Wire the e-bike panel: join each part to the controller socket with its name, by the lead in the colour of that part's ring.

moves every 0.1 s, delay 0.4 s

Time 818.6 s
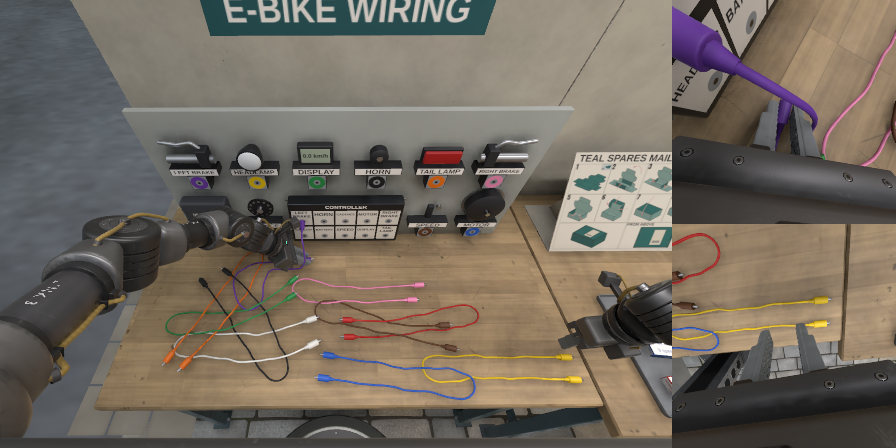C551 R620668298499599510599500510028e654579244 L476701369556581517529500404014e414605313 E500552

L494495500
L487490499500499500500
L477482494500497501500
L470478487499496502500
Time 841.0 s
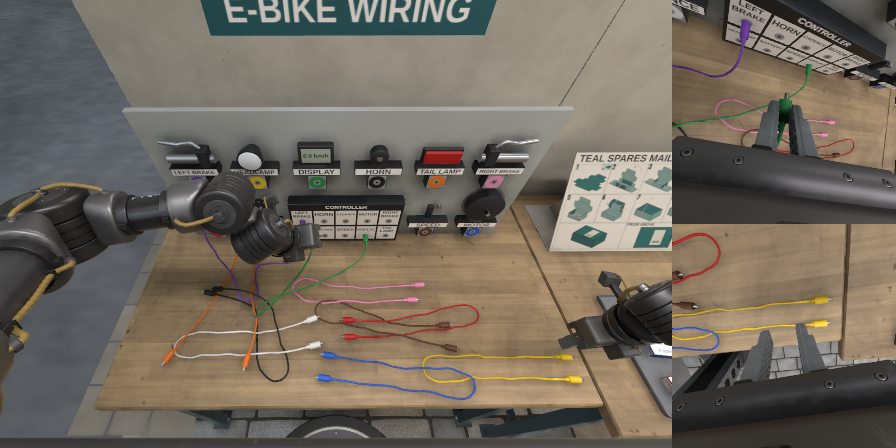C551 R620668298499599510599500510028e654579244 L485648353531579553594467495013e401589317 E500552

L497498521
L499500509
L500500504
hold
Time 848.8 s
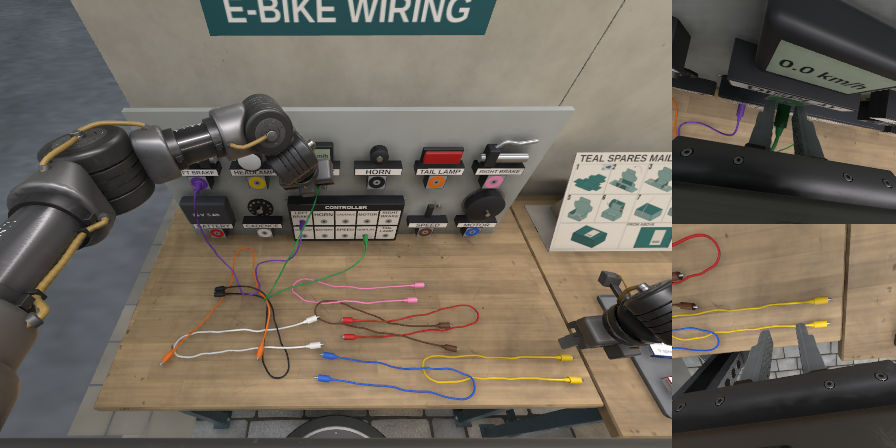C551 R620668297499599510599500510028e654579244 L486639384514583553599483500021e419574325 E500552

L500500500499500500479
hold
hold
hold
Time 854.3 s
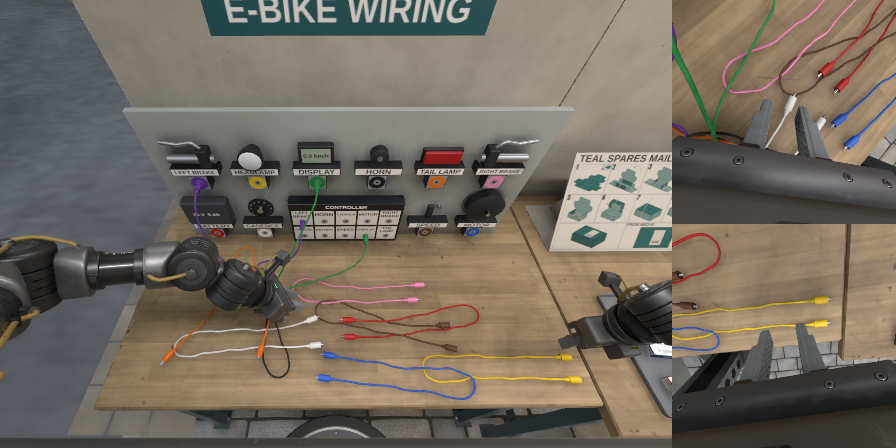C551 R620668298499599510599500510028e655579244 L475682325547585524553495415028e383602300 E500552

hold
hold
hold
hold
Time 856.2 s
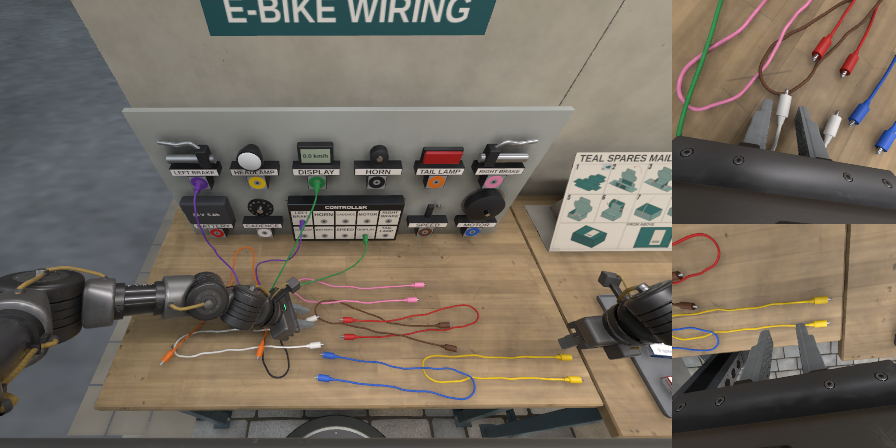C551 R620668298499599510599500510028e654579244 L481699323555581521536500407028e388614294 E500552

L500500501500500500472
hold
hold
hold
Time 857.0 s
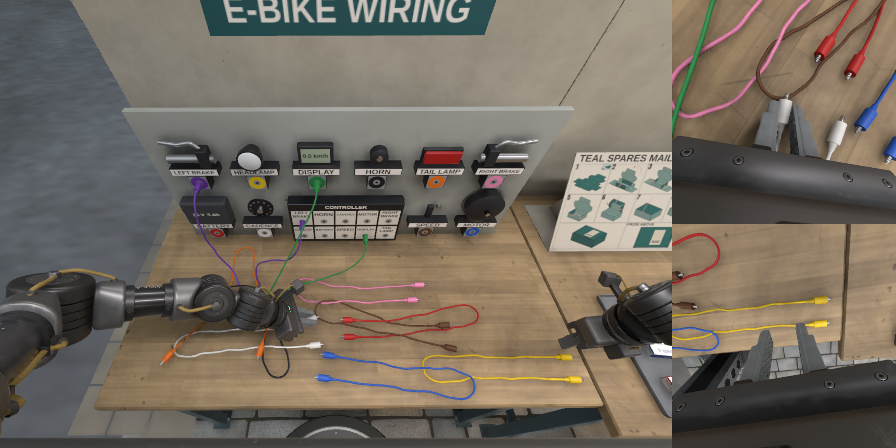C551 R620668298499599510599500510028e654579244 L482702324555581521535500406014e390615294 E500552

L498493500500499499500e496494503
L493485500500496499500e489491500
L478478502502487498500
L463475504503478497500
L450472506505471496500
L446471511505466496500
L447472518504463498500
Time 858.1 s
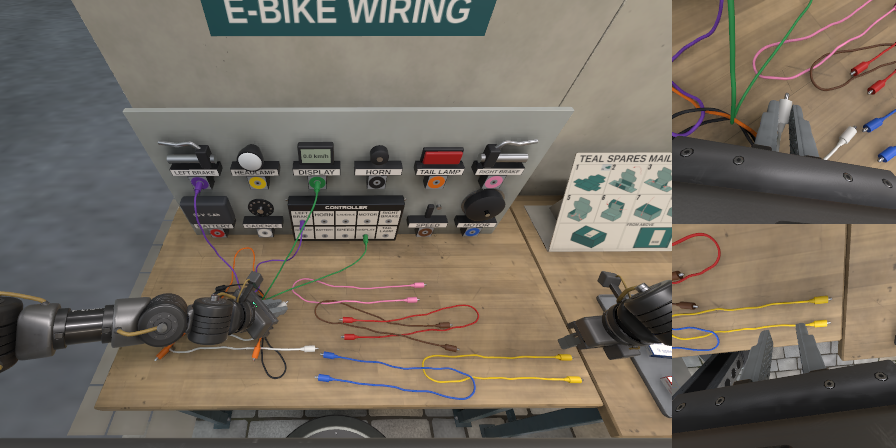C551 R620668298499599510599500510028e654579244 L461687327544576548573502432014e372611282 E500552

L487513560496476498500
L493518558496482498500
L496520556497487498500
L498517551498492499500
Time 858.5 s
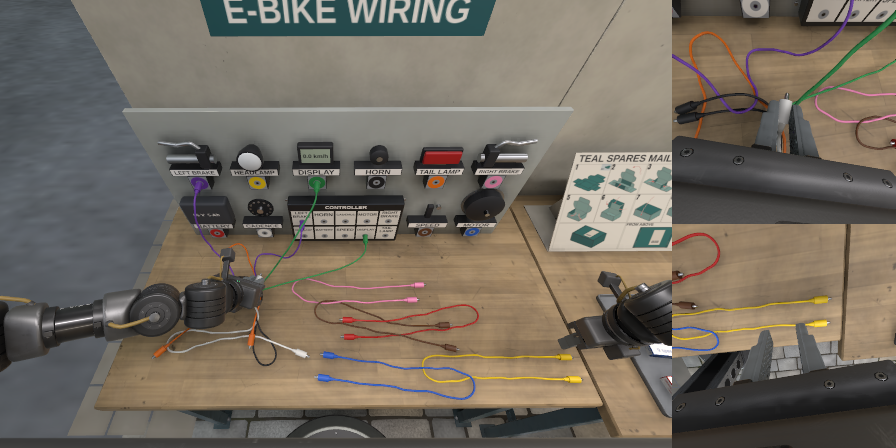C551 R620668298499599510599500510028e654579244 L446681344517576563597500475014e370610280 E500552

L499512542499496499500
L500507530499499500500
L500503519
L500500509
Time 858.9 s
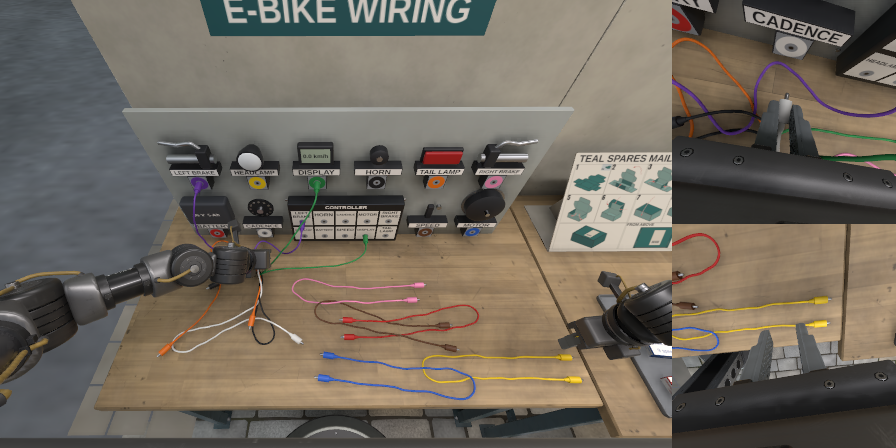C551 R620668298499599510599500510028e654579244 L443689368504579561600496499014e384614290 E500552

hold
hold
hold
hold
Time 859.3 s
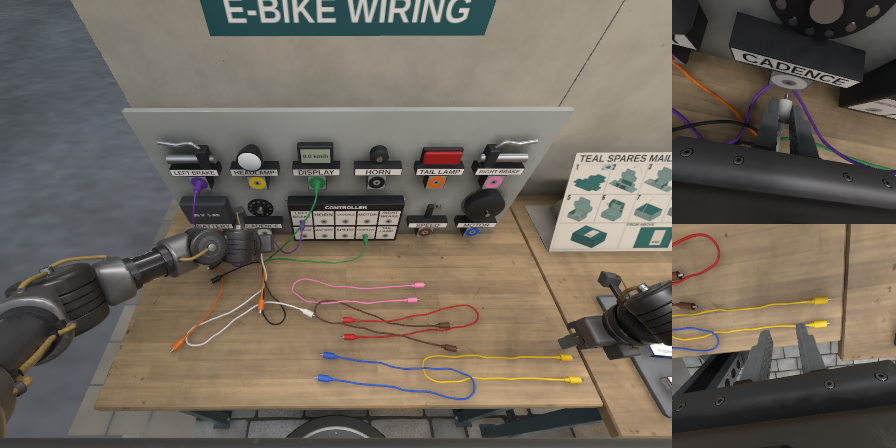C551 R620668298499599510599500510028e654579244 L443692379503580560600496501014e393614296 E500552

hold
L500501500
hold
hold
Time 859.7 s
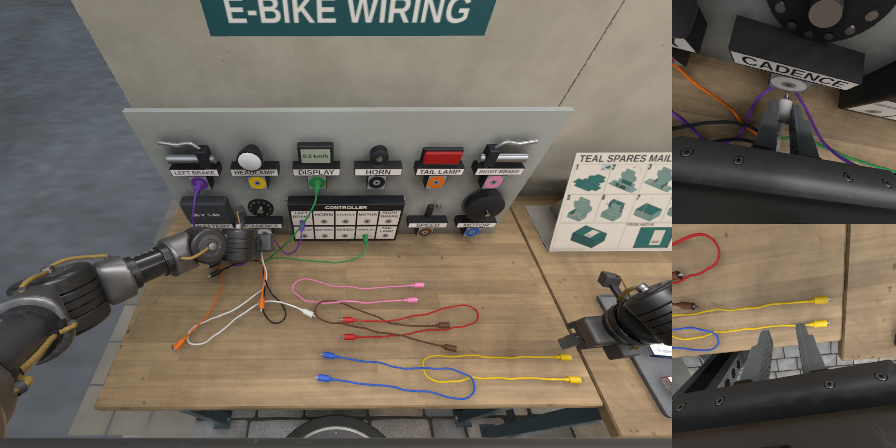C551 R620668298499599510599500510028e654579244 L443691379503580561600496500014e393614297 E500552

hold
hold
hold
hold
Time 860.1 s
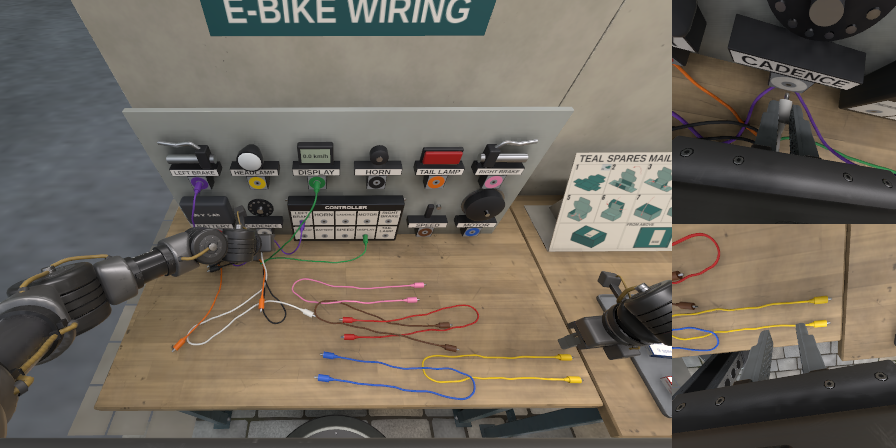C551 R620668298499599510599500510028e654579244 L443692379503580561600496500014e393614297 E500552

hold
L500499502
L499498506
L499498508
L500498509
L500499509
L500499510
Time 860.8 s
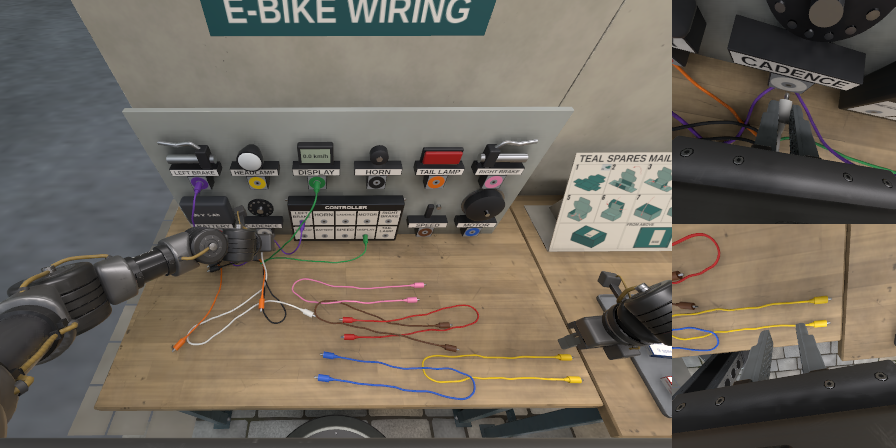C551 R620668298499599510599500510028e654579244 L443692380503580561600496500014e393614297 E500552

L500499512
L500499514
L500499513
L500499510
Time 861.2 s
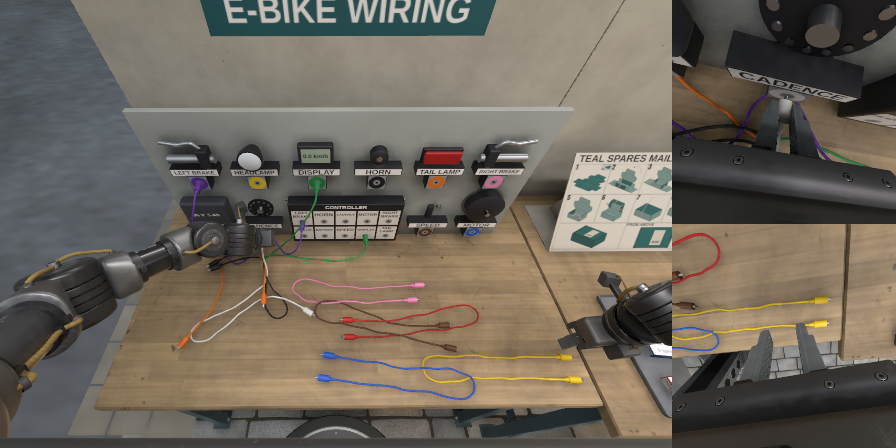C551 R620668298499599510599500510028e654579244 L443691383503580560600496500014e395614299 E500552

L499499504
L499499498
L500499497
hold
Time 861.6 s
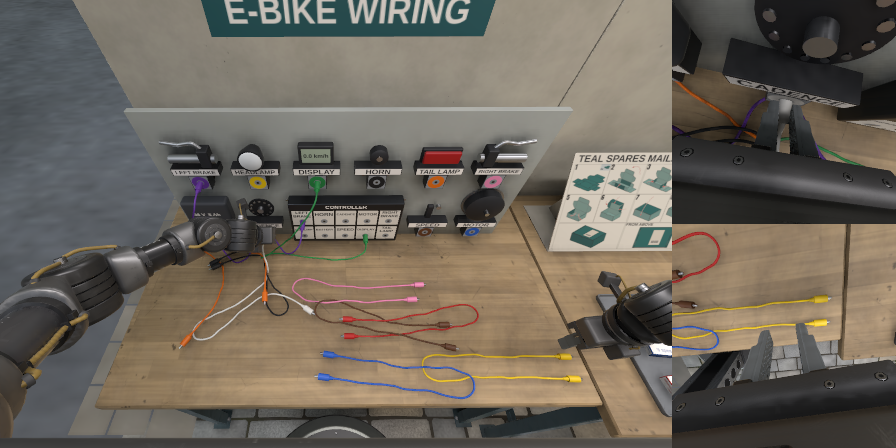C551 R620668298499599510599500510028e654579245 L443691385503581559600496500014e397613302 E500552

hold
hold
hold
L500499499500500500514
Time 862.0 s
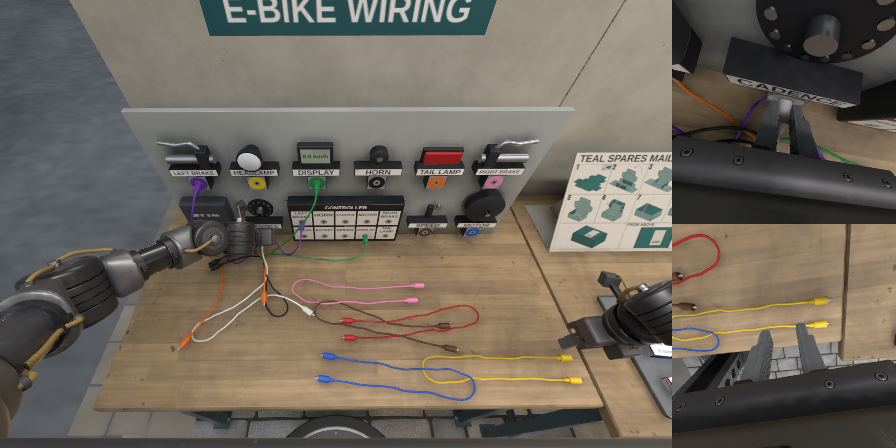C551 R620668297499600510599500510028e654579243 L443691383503580560600496501014e396613298 E500552

L500500500
hold
L500499499
L500496496
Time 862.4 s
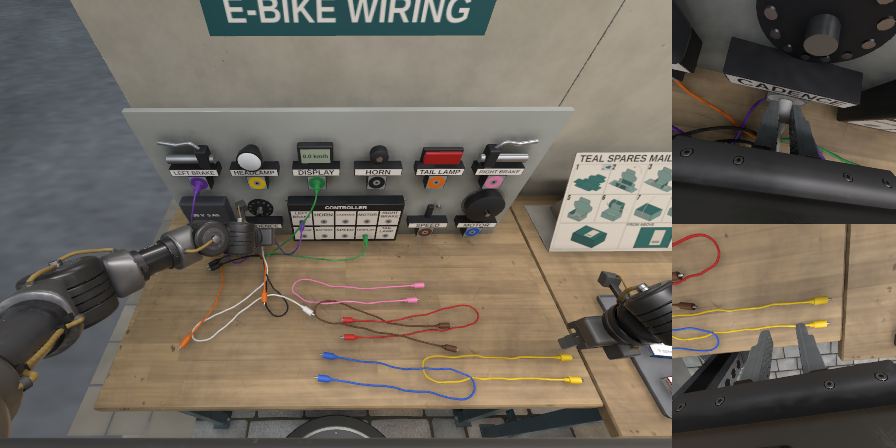C551 R620668297499599510599500510028e654579243 L443691383503580560600496501014e396614299 E500552

L499492491
L499487483
L499484474
L500484466501501500500
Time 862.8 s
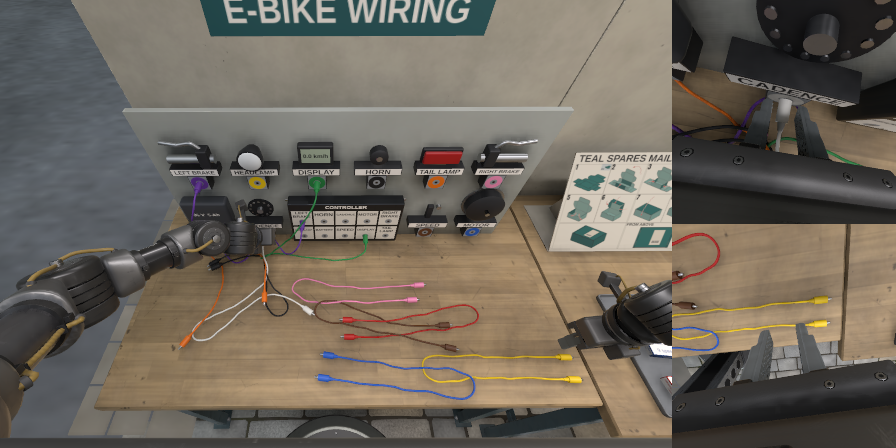C551 R620668298499599510599500510028e654579244 L443691384503580560600496501028e396614299 E500552

L501485461502502500500
L502486457502504501500
L502485457502507501500
L503485457502510502500
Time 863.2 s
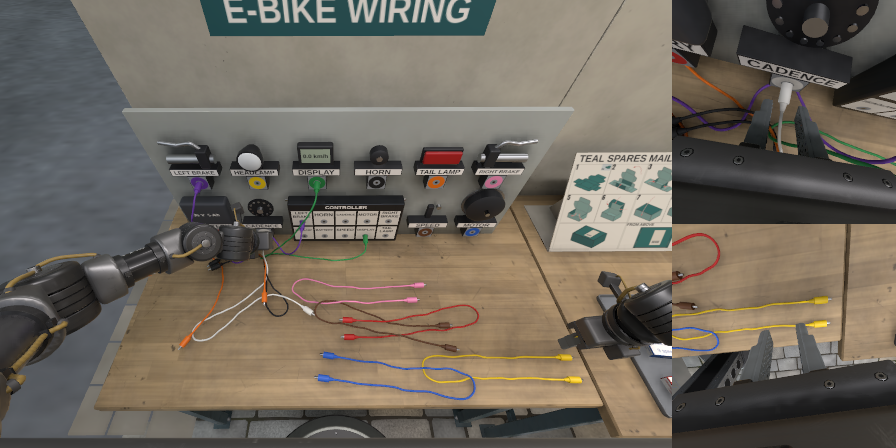C551 R620668298499599510599500510028e654579244 L443686376503579561600496501028e390613296 E500552

L504486456503513502500
L506488459503514501500
L506491464502513501500
L505495476502510501500
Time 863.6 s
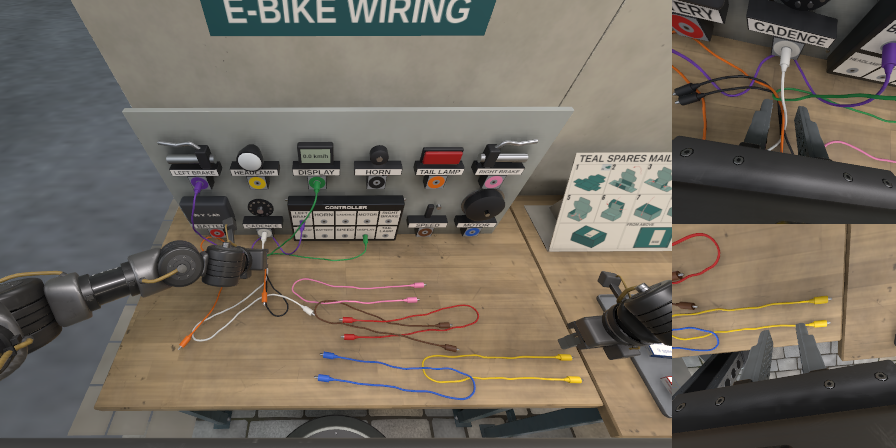C551 R620668298499599510599500510028e654579244 L444680358506578563600497493028e379612288 E500552

L504498485501507501500
L503500494
hold
hold
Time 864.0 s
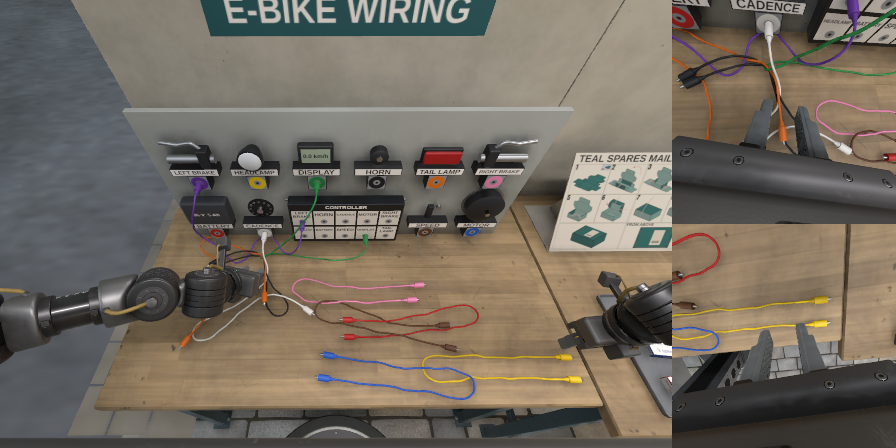C551 R620668298499599510599500510028e654579244 L446675343516576563597500476028e370609282 E500552

hold
R494503503502500502500 L493500495499500500500
R486507508504500504500 L485499490497499500500
R471513515508500507500 L471499481494497500500
R459517522511501510500 L459498474492496500500e473474486
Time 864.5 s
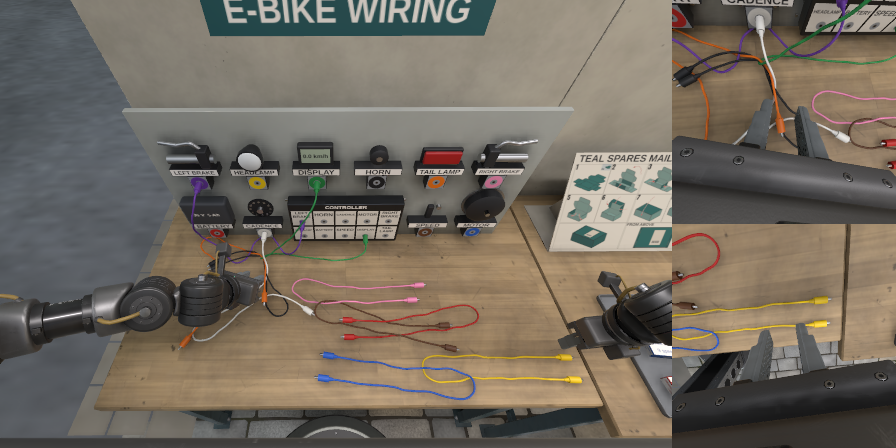C551 R620668298499599510599500510028e654579244 L447675340518575563596501472028e368608279 E500552

R449518527513504511500 L449497468490496501500
R445517530514507510500 L444496466488496501500
R444515533514514507500 L442495464486496502500
R447513532513520505500 L442495465486497502500
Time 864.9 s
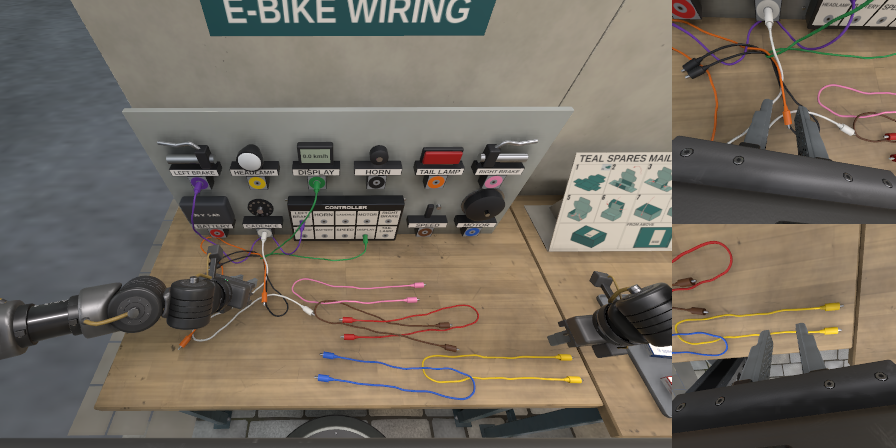C551 R614671301493599516599505510028e653583243 L441674336517578560596500473028e364605277 E500552

R451510531512524502500 L441495465485497503500
R454509529510526500500 L440495464485496503500
R458507529508527498500 L441494464484496503500
R461506528507527496500 L442494466484496504500
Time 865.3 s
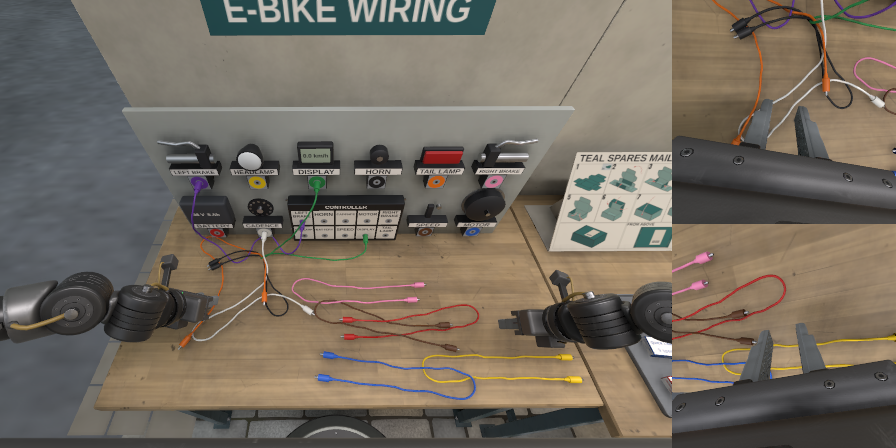C551 R594678313483593534599517502028e646600244 L420673323513586549598497479028e352591268 E500552

R464505526505528494500 L445494470484497504500
R467505524502528493500 L453496475486497504500
R468505525500530493500 L467497483490497502500
R468506526499532492500 L480499489494498502500
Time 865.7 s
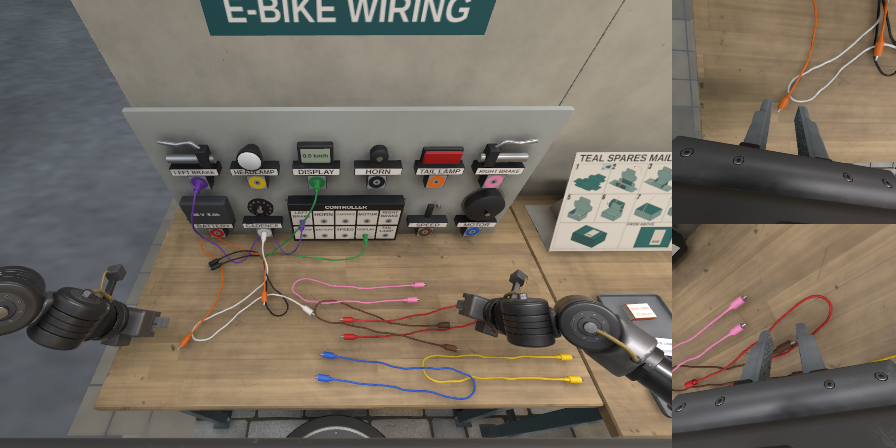C551 R575681325497586550594520471028e629622247 L397670309508595531599497484028e343576257 E500552

R470506526497533491500 L490499495497499501500
R474507523496533492500
R481509517495529494500
R489511512496524496500 L501500500
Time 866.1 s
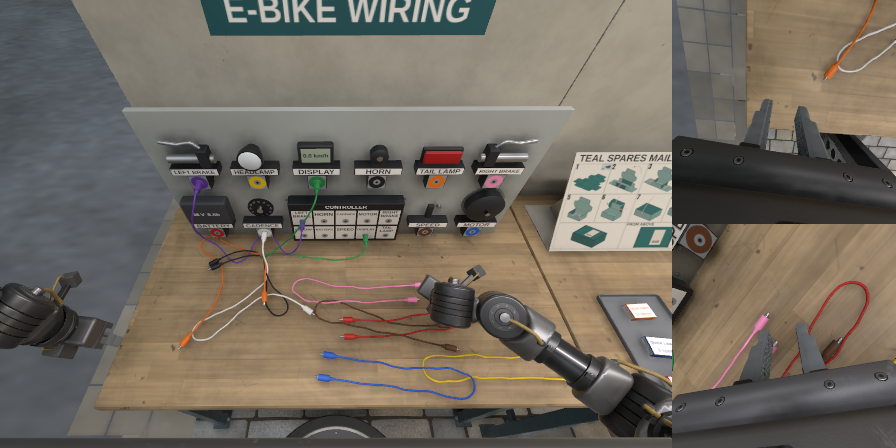C551 R561684335525584549577514437028e608634262 L378668298502599513599499489028e340568250 E500552

R497511507498515498500
R501510504499508499500
R502506502
hold
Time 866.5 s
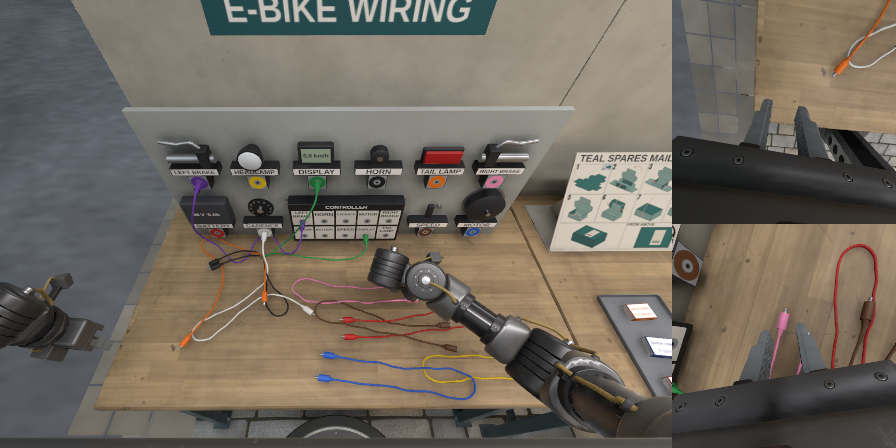C551 R551687344551581527543503410028e582637279 L375668297501599510599500490028e340568249 E500552

hold
R507510501500503500500
R514520503500505500500
R517523504500505501500
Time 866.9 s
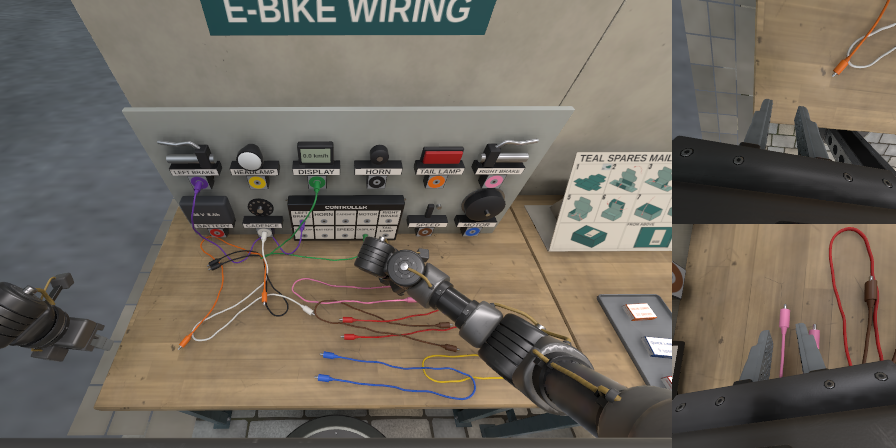C551 R550691346557581517529500404028e573636284 L375668297501599510599500490028e340568249 E500552

R514519504500504501500
R510513503
R505508501
R503504500
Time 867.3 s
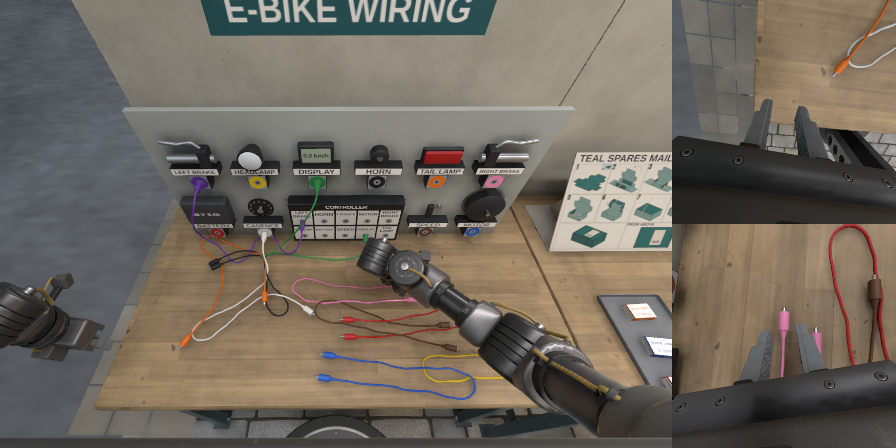C551 R553695347557581515525500403028e574635284 L375668297501599510599500490028e340568250 E500552

hold
hold
R500500501500500500472
hold
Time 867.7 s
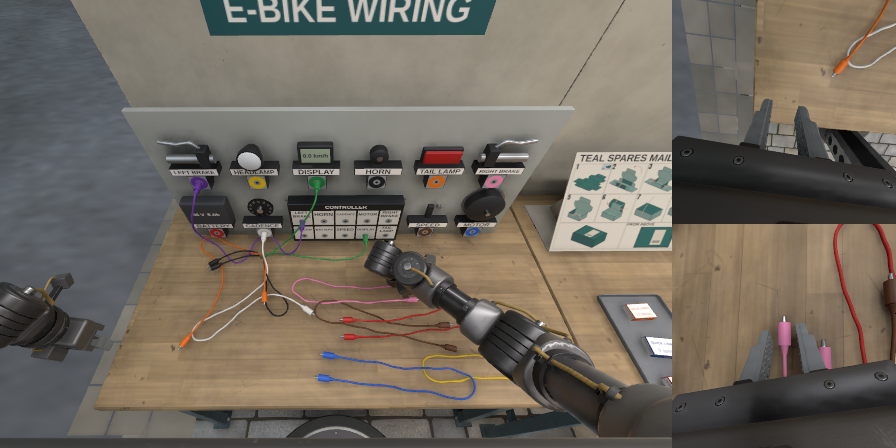C551 R557701348557581513522500402028e574635285 L375668297501599510599500490028e340568249 E500552

hold
hold
hold
hold
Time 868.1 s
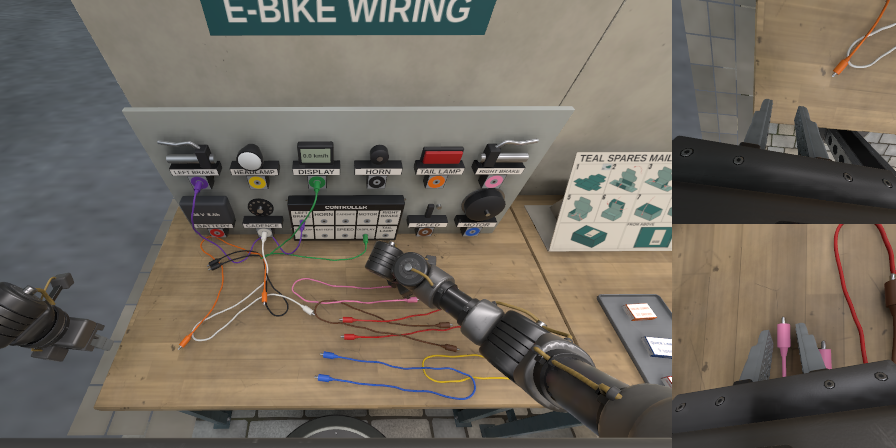C551 R557701348557581513522500402028e574635285 L375668297501599510599500490028e340568249 E500552

hold
hold
R500493500501498500500
R498484501501496501500
R494474506504487505500
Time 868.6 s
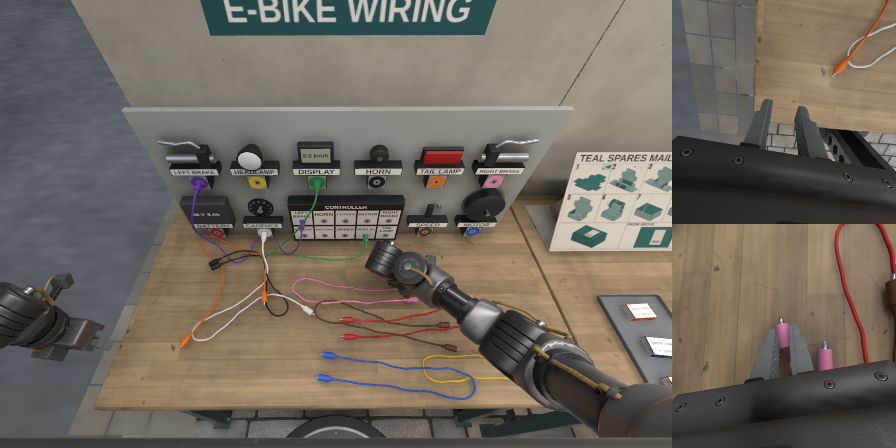C551 R557701348557581513522500402013e574635285 L375668297501599510599500490028e340568249 E500552

R490469511506478509500
R485468515508467513500
R481467517508460515500
R477467518507455512500
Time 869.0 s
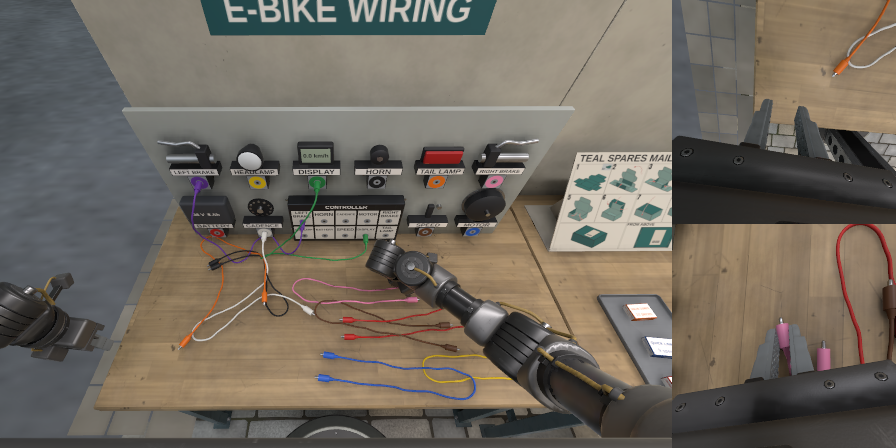C551 R556697349555582516526501404013e576635284 L375668297501599510599500490028e340568249 E500552

R475466519506453507500e510505482
R472468526507453500500e507497501
R471474533509455494500e511484521
R475488540509464493500e513475535
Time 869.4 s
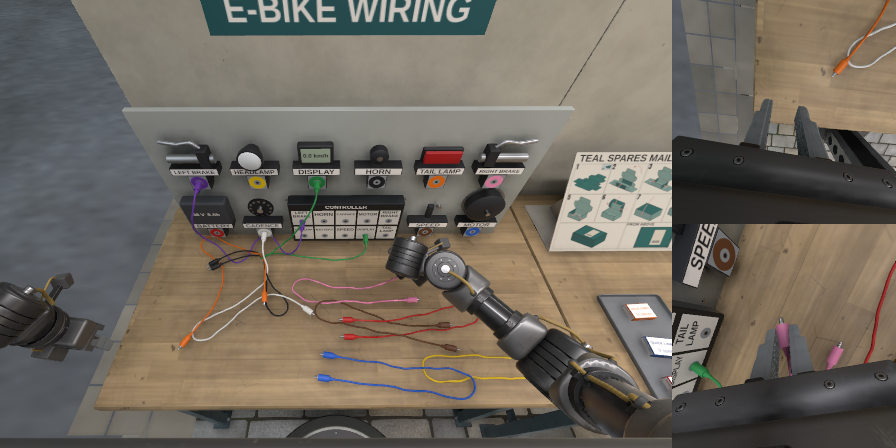C551 R550684355525586545566519427013e588636277 L375668297501599510599500490028e340568250 E500552

R483502542507474495500e507477533
R491508534504486498500
R498507521502494499500
R500504509
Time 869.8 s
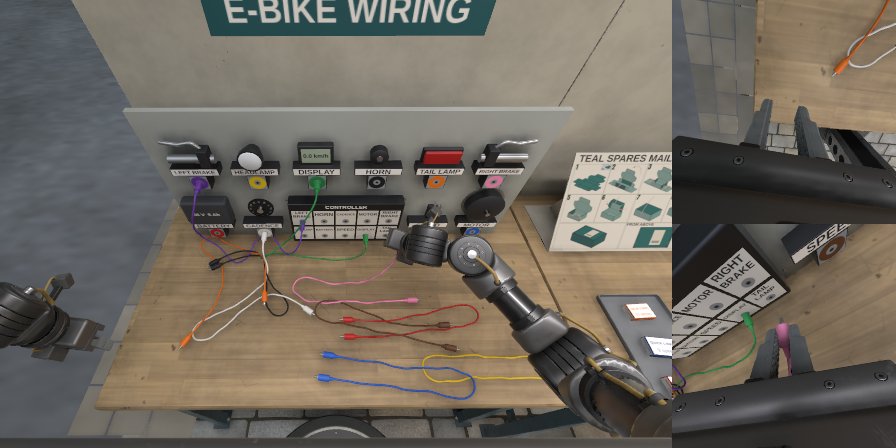C551 R539672366494580559596521482013e593635277 L375668297501599511599500490028e340568250 E500552

hold
hold
hold
R501501503
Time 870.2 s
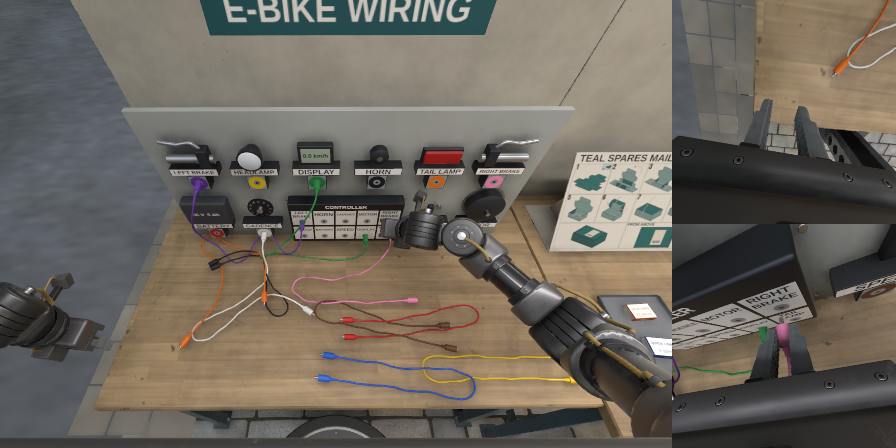C551 R535675377485578561598518501013e593628287 L375668297501599510599500490028e340568249 E500552

R501501506
R501500508
R500500508
R500500508
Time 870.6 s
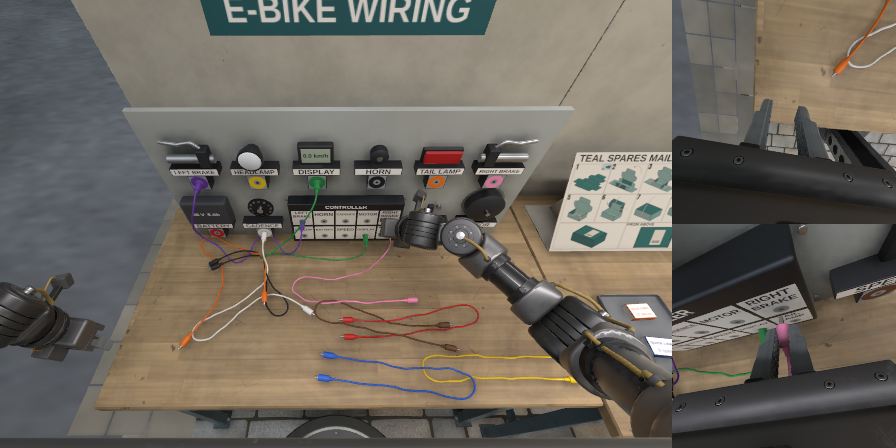C551 R535675378485578561598518501013e593627288 L375668297501599510599500490028e340568249 E500552

R499500509
R499500512
R500500515
R500500514
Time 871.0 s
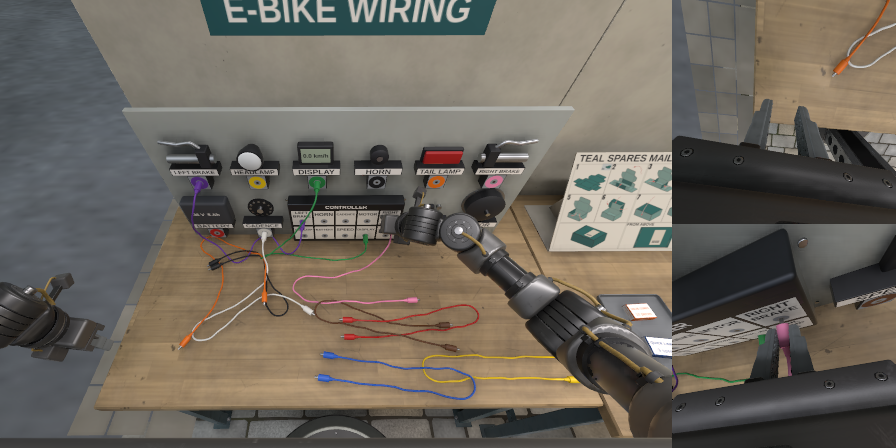C551 R536675381485578561598518501013e592627290 L375668297501599510599500490028e340568250 E500552

R500500510
R500500504
R500500498
R500500497
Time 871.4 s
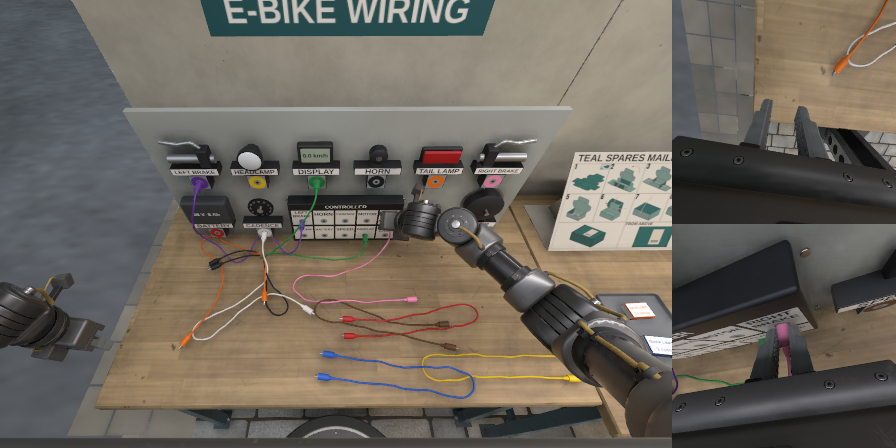C551 R535675384485579560598518501013e591625293 L375668297501599511599500490028e340568251 E500552

hold
hold
R499500499500500500515
R499500500
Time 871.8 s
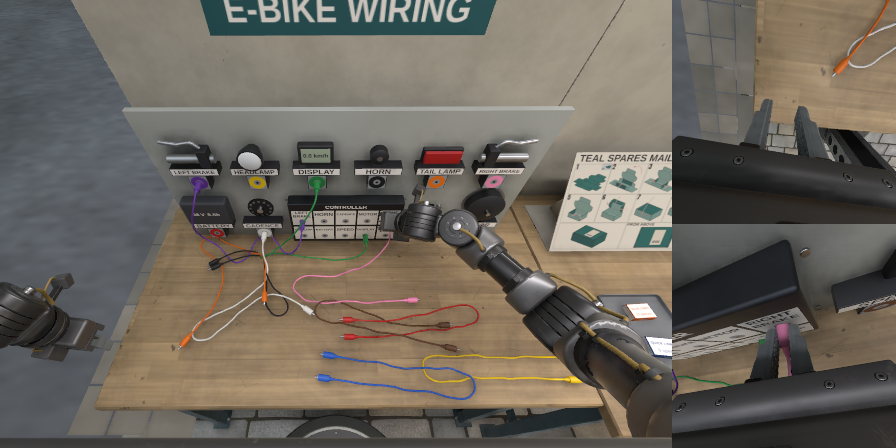C551 R536675382485578561598518500013e591626291 L375668297501599510599500490028e340568249 E500552

hold
R501498500
R501495495
R502490487
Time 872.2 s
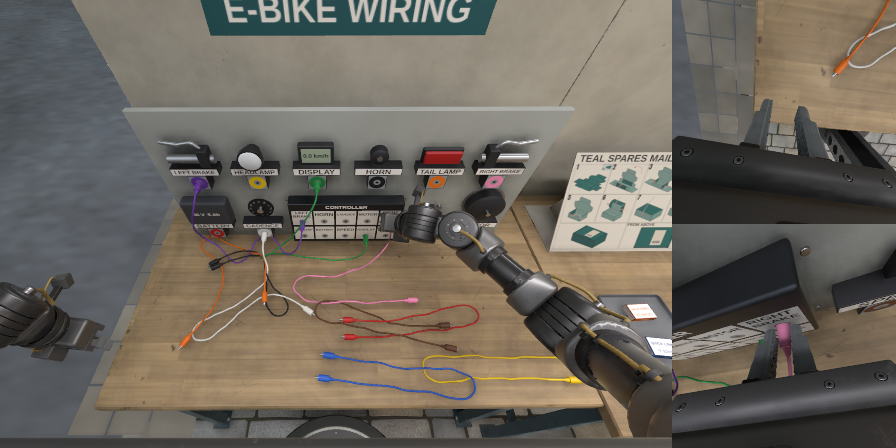C551 R535675383485578561598518501024e592626291 L375668297501599510599500490028e340568250 E500552

R502482475499502501500
R503477465498505501500
R508484457496508502500e498519474
R513495455494508501500e493522470
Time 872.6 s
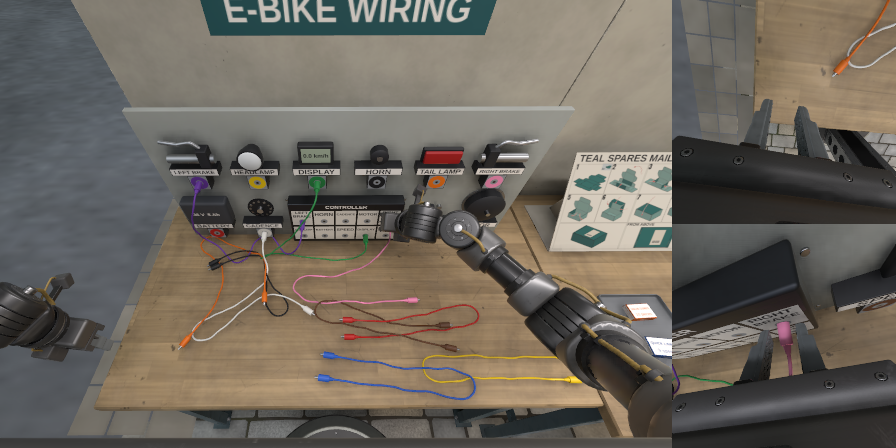C551 R536674381485578561598518501028e592626290 L375668297501599510599500490028e340568249 E500552

R510505458493493498500e496515477
R503509465493476494500e504503492
R497511470494467492500e516490507
R493510473495465491500e526478517
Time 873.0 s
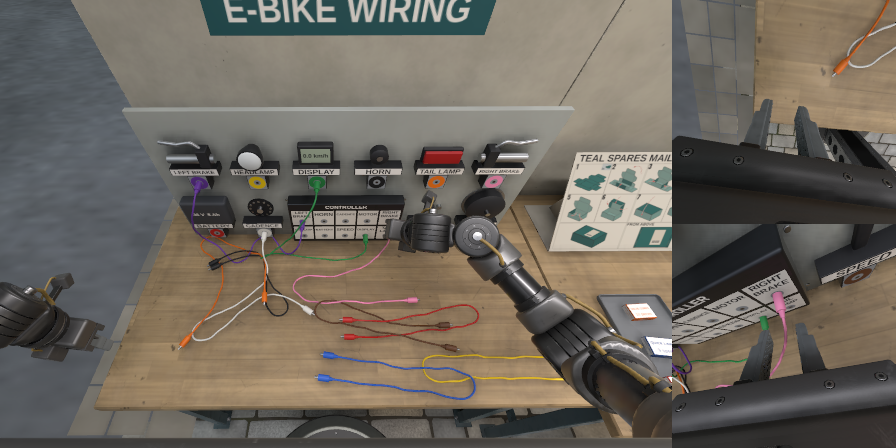C551 R538667367488579560598520493028e594630283 L375668297501599510599500490028e340568250 E500552

R488508471497462491500e532470521
R484507468499459491500e530469520
R480508466502458494500e522479512
R477510466503458497500
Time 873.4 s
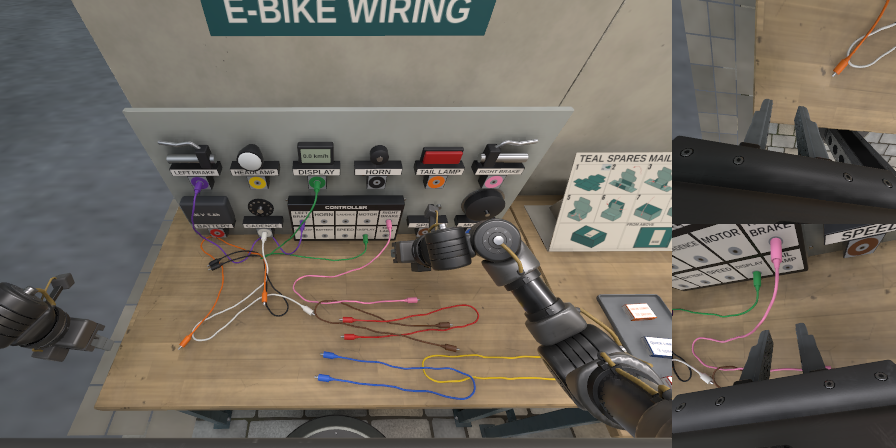C551 R538670353478585548597513522028e596633278 L375668297501599510599500490028e340568250 E500552

R473513467504458501500
R471517468504460504500
R469524469504462507500
R469528471503464508500
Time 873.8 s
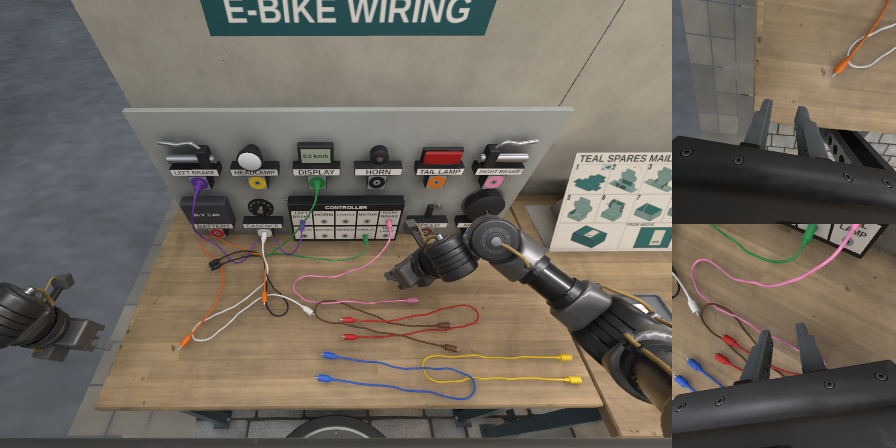C551 R532673341465588533572502570028e607622285 L375668297501599510599500490028e340568250 E500552

R474530477501471506500
R480527486500480504500
R488519493500490502500
R494511497
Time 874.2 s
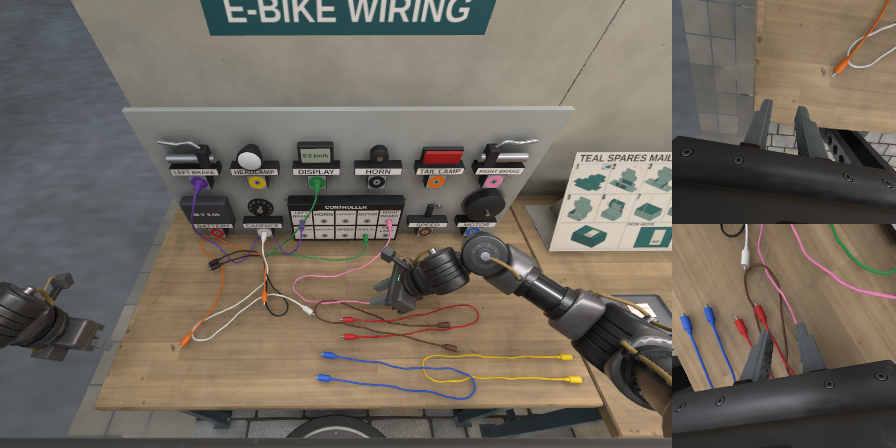C551 R520681328447584513525500597028e607624283 L375668297501599510599500490028e340568250 E500552

R499504499
hold
R500500500
hold
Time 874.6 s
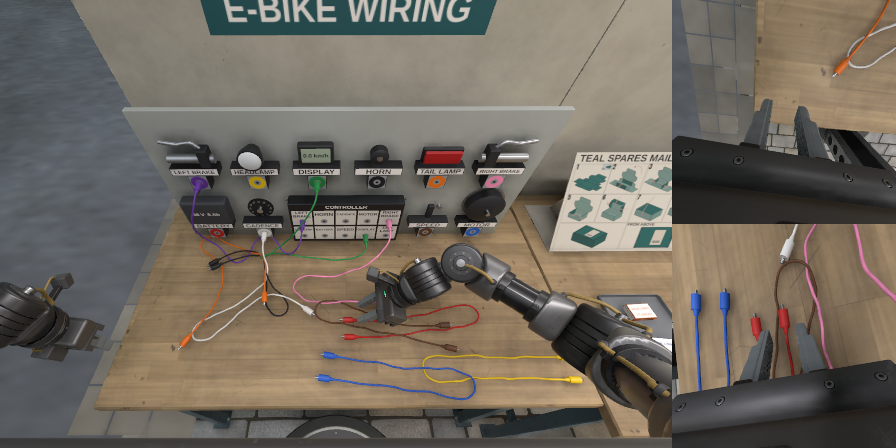C551 R513690323441581500500500600028e601627284 L375668297501599510599500490028e340568249 E500552

hold
R498502499500507500505
R496504497500515500500
R494508496500521500500
R492510498500521500500
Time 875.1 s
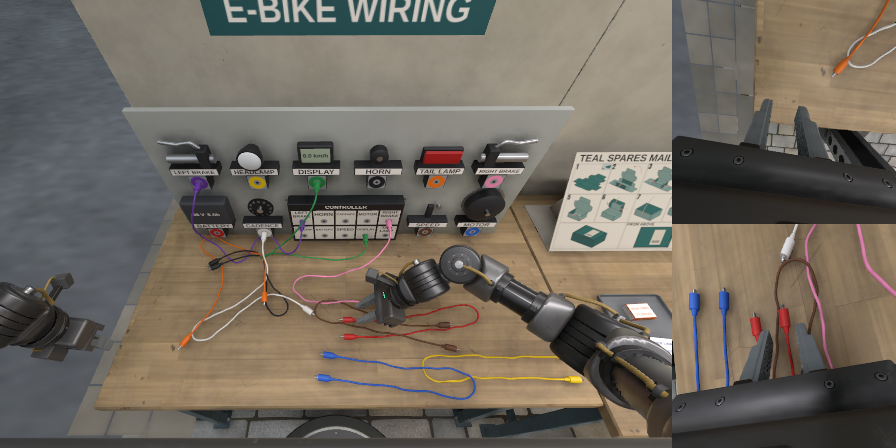C551 R512691323441581500500500600028e600627284 L375668297501599510599500490028e340568249 E500552

R490514500500517500500
R489516502501511500500e487514483
R490516503501505500500
R491513502
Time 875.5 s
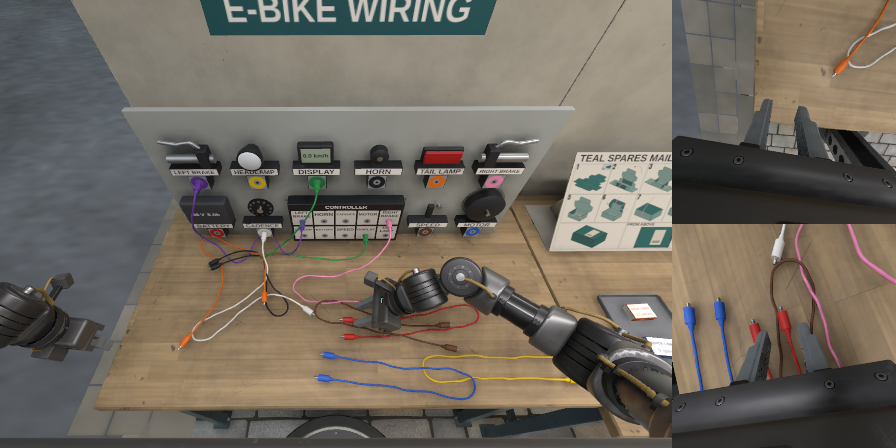C551 R511693322442581510518500598033e601631278 L375668297501599510599500490028e340568249 E500552

R494508502
R497505501500500500467
hold
hold
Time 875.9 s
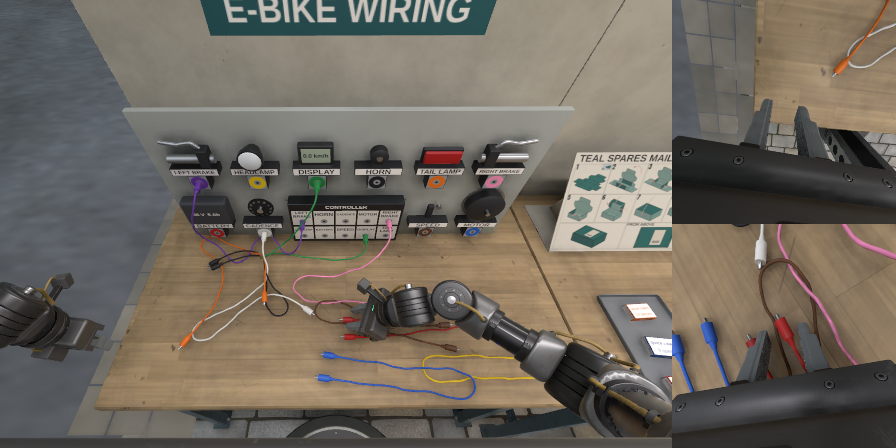C551 R507699322445581520534500594033e596636271 L375668297501599510599500490028e340568249 E500552

hold
hold
hold
hold
